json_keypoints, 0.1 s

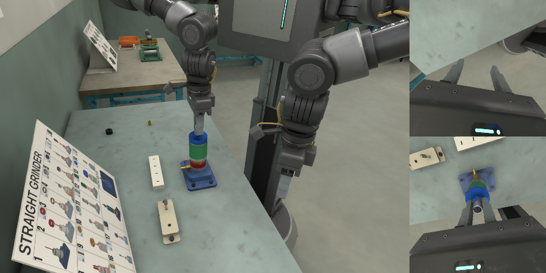R 399 -6 189, 0 0 -100, -52 -85 0, 22. L 419 302 181, 0 0 -100, -94 -35 0, 62. Base. Camera 879 464 607, -61 -56 -55, -69 73 2
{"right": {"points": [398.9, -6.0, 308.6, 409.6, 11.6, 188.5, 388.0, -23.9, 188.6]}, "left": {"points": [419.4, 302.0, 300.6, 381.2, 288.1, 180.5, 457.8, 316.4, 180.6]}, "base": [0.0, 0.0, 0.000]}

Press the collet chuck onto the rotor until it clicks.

{"right": {"points": [398.8, -6.1, 306.5, 403.8, 2.3, 186.5, 393.4, -14.8, 186.5]}, "left": {"points": [419.2, 301.8, 300.7, 381.0, 288.0, 180.7, 457.6, 316.2, 180.8]}}
